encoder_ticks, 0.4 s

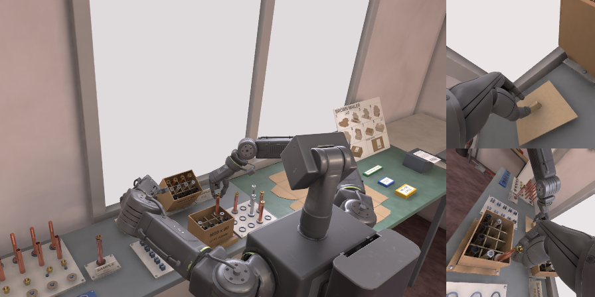R joints 104 45 -106 96 114 -49 -25, 540 -113 157, 0 0 -100, 37 93 0, 2, tips 14 29 104, 14 49 106, 5 38 53, -8 36 47, -18 35 42. L joints 97 16 -123 59 70 -41 70, 724 125 64, 10 0 -100, -99 -10 -10, 9, tips 13 -24 105, 13 -54 106, 6 -36 63, -8 -34 56, -18 -33 51. Torso joints 655. Base. Camera -349 621 952, 68 -57 -46, -61 -79 8
3234,2561,844,3144,3347,1492,1759,2,14,29,104,14,49,106,5,38,53,-8,36,47,-18,35,42,3150,2228,643,2725,2840,1578,2841,9,13,-24,105,13,-54,106,6,-36,63,-8,-34,56,-18,-33,51,655,0,0,2048

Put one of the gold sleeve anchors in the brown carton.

3223,2562,842,3145,3339,1501,1757,0,16,39,101,15,39,101,5,38,53,-8,36,47,-18,35,42,3150,2228,643,2725,2840,1578,2841,9,13,-24,105,12,-54,106,6,-36,63,-9,-34,55,-18,-33,51,655,0,0,2048
